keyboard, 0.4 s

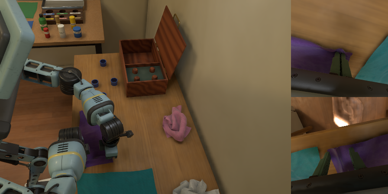R -205 944 455, 8 100 4, -22 -3 98, 48. L -96 944 484, -10 100 -3, 21 0 -98, 2. Base. Camera 959, 5 74 67, 100 -7 0

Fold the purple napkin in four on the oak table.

R> d1 r8 s2 L> z2
